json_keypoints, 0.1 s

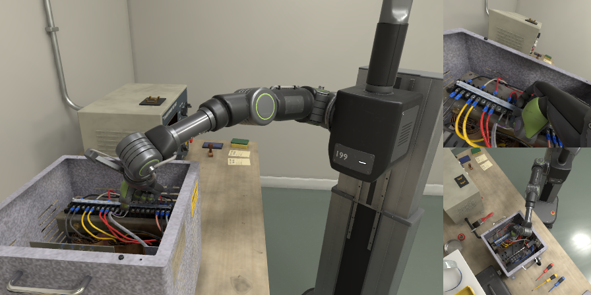R 604 -291 251, 33 -20 -92, -77 -62 -14, 1, tips 19 38 97, 22 60 96, 7 50 65, -12 47 59, -26 45 54. Camera 845 320 673, -60 -69 -39, -76 65 1
{"arm": {"points": [564.3, -267.7, 362.3, 611.8, -284.8, 252.9, 595.6, -297.8, 249.9], "thumb": [18.7, 38.0, 96.7], "index": [22.2, 60.4, 95.8], "middle": [6.5, 50.2, 65.0], "ring": [-12.0, 46.9, 58.8], "little": [-26.0, 44.8, 54.0]}}

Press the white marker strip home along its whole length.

{"arm": {"points": [564.7, -268.2, 360.4, 611.4, -285.5, 250.8, 596.0, -297.9, 248.0], "thumb": [19.0, 40.9, 95.8], "index": [22.4, 58.8, 95.3], "middle": [6.5, 50.2, 64.0], "ring": [-12.0, 47.2, 58.3], "little": [-25.9, 45.1, 53.2]}}
